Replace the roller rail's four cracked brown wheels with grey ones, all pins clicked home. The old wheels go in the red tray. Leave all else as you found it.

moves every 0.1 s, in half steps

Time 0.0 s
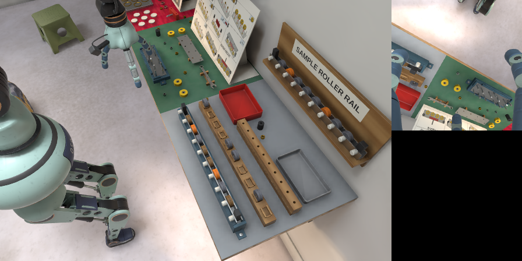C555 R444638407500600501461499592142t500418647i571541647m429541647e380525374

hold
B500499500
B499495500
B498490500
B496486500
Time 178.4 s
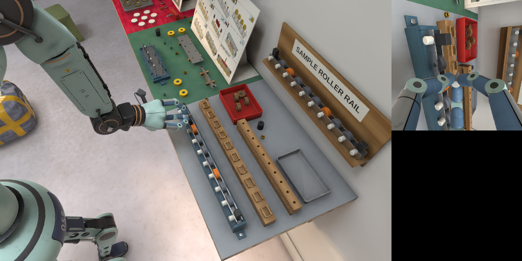C555 R480667380575552540565433464008t500488647i508505645m488507647e423549342

R454522498531518485500
R462526499529518487500
R469530501529518487500
R477534502531516485500
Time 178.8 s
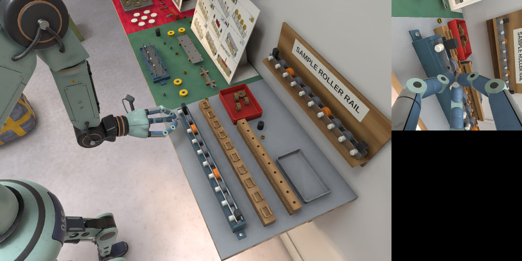C555 R472672379585535539553438442008t500488647i508505645m488507647e427563356

R485538505531514485500
R497538508531514487500
R503536507528512489500
R507522505518506493500
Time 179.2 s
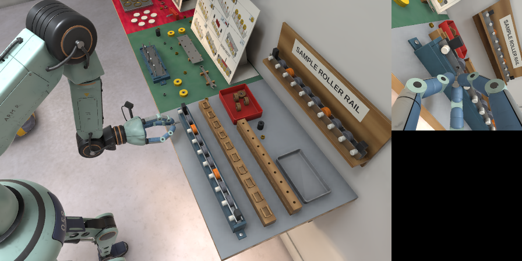C555 R470679381591518537540449424008t500488647i508505645m488507647e429583368

R509508504
hold
R502500500
hold
hold
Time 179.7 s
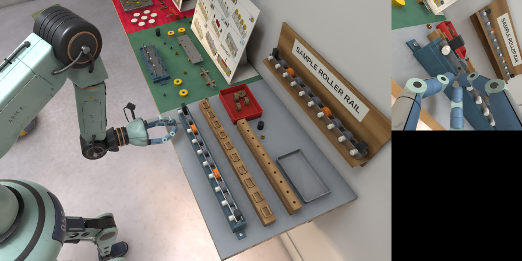C555 R471680381592516536539451422008t500488647i508505645m488507647e430585369

R506500501
R511500504
R511500504
R509500504
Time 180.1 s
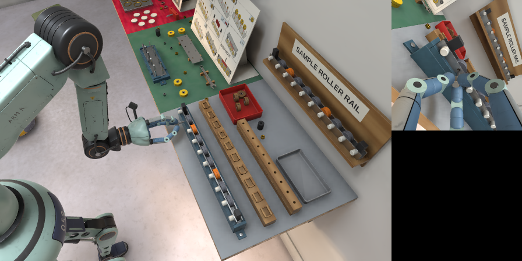C555 R473680382592516536539451422008t500488647i508505645m488507647e430585368

R509500504
R509500504
R509500504
R508500503
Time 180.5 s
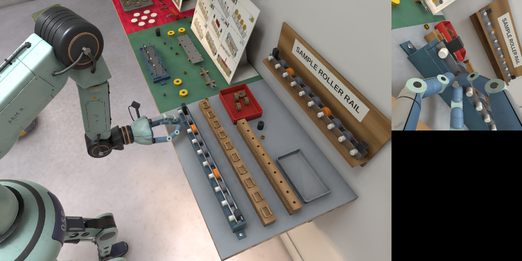C555 R475680383592516536539451422008t500488647i508505645m488507647e431584367

R506500503
R502500500
hold
hold
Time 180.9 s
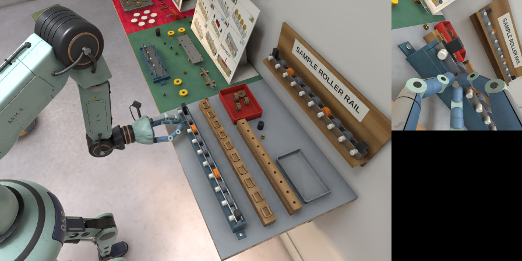C555 R476680383592516536539451422008t500488647i508505645m488507647e431584367

R508500503
R513500504t500507497i493496496m510493495
R511500504t500502499i498499499m503498499
Rt500499500i501501500m499501500
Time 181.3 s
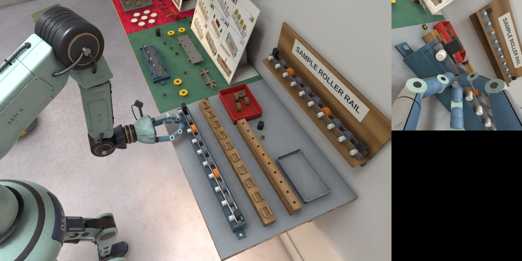C555 R477680383592516536539451422008t500488647i508505645m488507647e432584366

Rt500497500i503502500m497502500
Rt500496500i503502500m497502500
hold
Ri502501500m498501500
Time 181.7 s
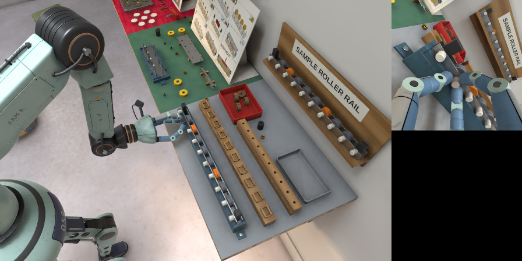C555 R478680383592516536539451422016t500484647i512507645m485509647e432584366

hold
R498500500m498501500
R492500497m499500500
R485500493t500504500i499499502m505497500
R481500493t500504499i499499500m505497498
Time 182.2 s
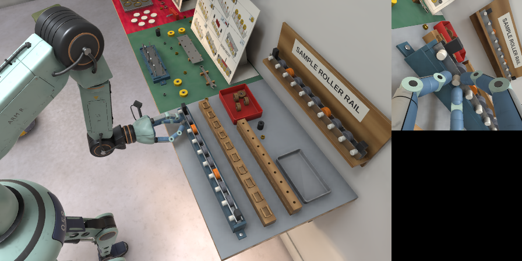C555 R476680383592516537539451423017t500484647i512508646m484509647e431584366

R483502493t500505500i499499501m504498500
R489502494t500505500i496498500m504497500
Ri497498501m503498501
R506500503t500505500i496498500m504497500
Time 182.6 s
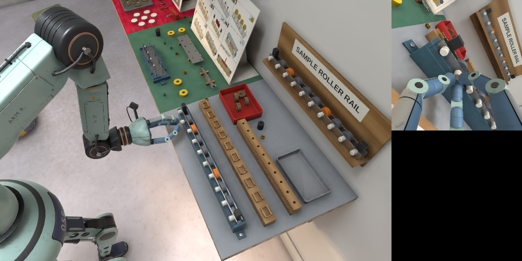C555 R474680382592516536539451422006t500490647i510506647m489506647e431585368

R515500507t500505500i496497500m505497500
R517500507t500505500i495497500m505497500
R517500505m505497500
R517498507t500504498i495497497m505497497
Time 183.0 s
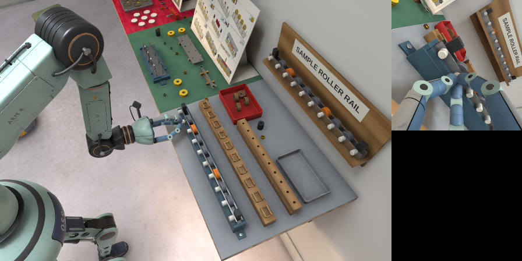C555 R476680383592516536539451423000t500493648i507504648m492504648e432584366

R521500510t500506496i493496495m508496495
R519500507
R515500507t500509496i491495495m510495495
Ri490495495
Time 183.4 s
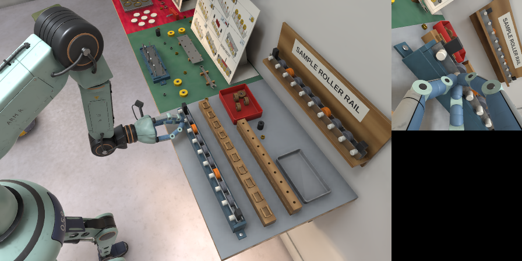C555 R478680383592516536539451422000t500494647i507504647m493504647e432584366

Rt500510496i489494494m511494494
Rt500510495i488493493m512493493
Rt500511495i487492493m513492493
R511502504i487492492
R498500498t500503497i493496495m507496495
R482496487t500490499i506503498m494504498
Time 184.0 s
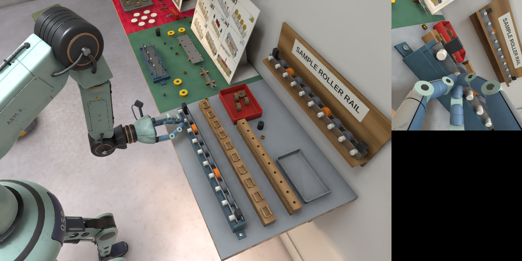C555 R477680383592516536539451422000t500494647i507504647m493504647e432584366

R463492471t500483499i515508499m485508499
R451486459t500482500i515509501m485509501
R453484455
R461484456t500494500
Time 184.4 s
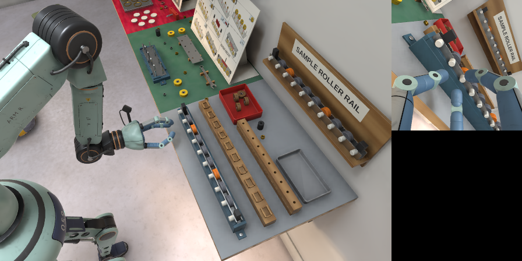C555 R468677375592516537540451423031t500476646i520512646m480512646e431583367

R468486464
R476490473
R487496483i501500500
hold
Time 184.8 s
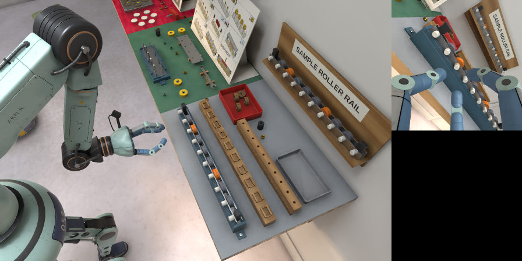C555 R463675369592516537540451423035t500474646i522513647m478513647e431584367

hold
hold
hold
hold
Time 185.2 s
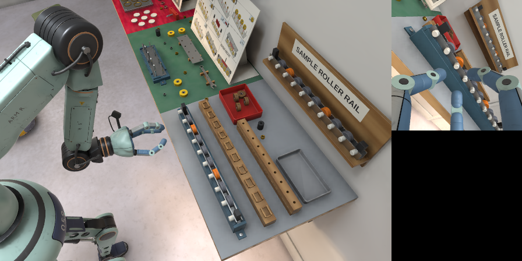C555 R463675369592516537539451423036t500474646i522513647m478513647e431584367

hold
hold
hold
hold
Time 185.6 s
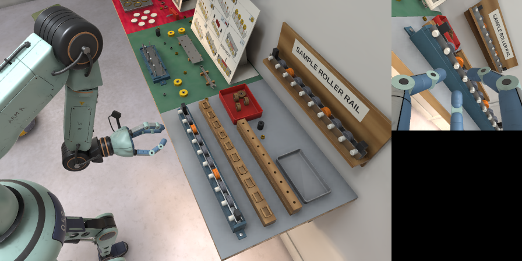C555 R463675369592516537539450423036t500474646i522513647m478513647e431584367

done
